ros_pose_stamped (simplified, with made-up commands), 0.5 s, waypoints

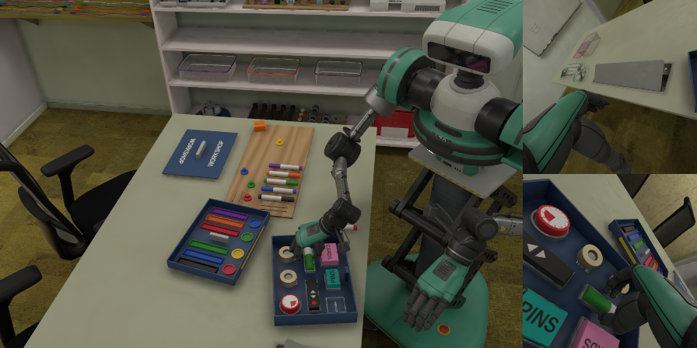R 524 -124 32, -10 -13 -99, 80 -60 0, 28, tips 15 25 124, 24 68 126, 6 68 125, -10 40 61, -22 40 55. L 552 294 246, 1 0 -100, -100 0 -1, 96, tips 15 12 123, 21 -106 124, 4 -106 125, -13 -107 122, -28 -104 102. Base. Camera 1216 642 1196, -45 -63 -63, -78 62 -6
right_pose: {position: {x: 0.5243, y: -0.1237, z: 0.0322}, orientation: {x: 0.892, y: 0.444, z: -0.072, w: 0.036}}
right_gripper: {position: 0.0283}
right_thumb: {thumb_x: 0.0150, thumb_y: 0.0250, thumb_z: 0.1243}
right_index: {index_x: 0.0242, index_y: 0.0683, index_z: 0.1256}
right_middle: {middle_x: 0.0064, middle_y: 0.0683, middle_z: 0.1249}
right_ring: {ring_x: -0.0102, ring_y: 0.0404, ring_z: 0.0610}
right_little: {little_x: -0.0217, little_y: 0.0401, little_z: 0.0551}
left_pose: {position: {x: 0.5518, y: 0.2939, z: 0.2458}, orientation: {x: -0.707, y: 0.707, z: -0.005, w: 0.003}}
left_gripper: {position: 0.0960}
left_thumb: {thumb_x: 0.0150, thumb_y: 0.0120, thumb_z: 0.1231}
left_index: {index_x: 0.0211, index_y: -0.1057, index_z: 0.1242}
left_middle: {middle_x: 0.0040, middle_y: -0.1062, middle_z: 0.1253}
left_ring: {ring_x: -0.0125, ring_y: -0.1069, ring_z: 0.1215}
left_little: {little_x: -0.0281, little_y: -0.1044, little_z: 0.1022}
base: {forward: 0.0000, left: 0.0000, turn_left: 0.000}

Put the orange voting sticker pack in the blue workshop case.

right_pose: {position: {x: 0.5198, y: -0.1456, z: 0.0922}, orientation: {x: 0.911, y: 0.407, z: -0.068, w: 0.030}}
right_gripper: {position: 0.0543}
right_thumb: {thumb_x: 0.0149, thumb_y: 0.0113, thumb_z: 0.1243}
right_index: {index_x: 0.0237, index_y: 0.0822, index_z: 0.1257}
right_middle: {middle_x: 0.0064, middle_y: 0.0824, middle_z: 0.1249}
right_ring: {ring_x: -0.0102, ring_y: 0.0404, ring_z: 0.0650}
right_little: {little_x: -0.0213, little_y: 0.0389, little_z: 0.0593}
left_pose: {position: {x: 0.5522, y: 0.2933, z: 0.2466}, orientation: {x: -0.707, y: 0.707, z: 0.000, w: 0.000}}
base: {forward: 0.0005, left: 0.0000, turn_left: 0.001}
